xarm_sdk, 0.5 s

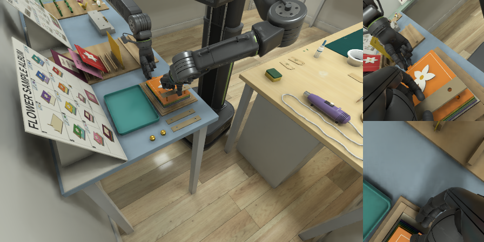R 463 63 840, 28 77 -57, -19 -54 -82, 17, tips 12 24 105, 19 54 105, 5 55 105, -8 34 56, -18 33 50. L 468 232 861, -4 1 -100, 18 98 0, 10, tips 14 -23 91, 15 -53 92, 5 -38 54, -8 -35 48, -18 -35 44. Base. Camera 845 656 1368, -45 -46 -77, -72 69 1
right.set_servo_cartesian([462.7, 63.4, 839.6, -124.9, -0.3, -19.7])
right.set_gripper_position(184)
right.move_thumb(12.3, 24.3, 104.8)
right.move_index(19.5, 54.1, 105.0)
right.move_middle(5.5, 54.7, 104.9)
right.move_ring(-8.4, 33.7, 55.6)
right.move_little(-17.6, 33.3, 49.8)
left.set_servo_cartesian([467.7, 232.2, 860.6, 179.8, -2.2, 169.4])
left.set_gripper_position(102)
left.move_thumb(14.3, -23.1, 90.8)
left.move_index(14.9, -53.2, 91.7)
left.move_middle(5.4, -37.6, 54.4)
left.move_ring(-8.2, -34.8, 48.5)
left.move_little(-18.1, -34.9, 44.0)
base.move(0.0, 0.0, 0.0)

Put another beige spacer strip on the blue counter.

right.set_servo_cartesian([464.7, 75.7, 846.3, -124.8, -0.1, -19.7])
right.set_gripper_position(179)
right.move_thumb(12.3, 24.4, 104.7)
right.move_index(19.2, 54.4, 105.0)
right.move_middle(5.4, 54.9, 104.8)
right.move_ring(-8.4, 33.8, 54.9)
right.move_little(-17.9, 33.3, 49.5)
left.set_servo_cartesian([459.9, 290.6, 864.8, 179.7, -1.4, 169.9])
left.set_gripper_position(0)
left.move_thumb(14.3, -24.9, 88.7)
left.move_index(15.3, -48.1, 89.3)
left.move_middle(5.4, -37.1, 55.1)
left.move_ring(-8.2, -35.3, 48.4)
left.move_little(-17.8, -34.9, 44.1)
base.move(0.1, 0.0, 0.0)
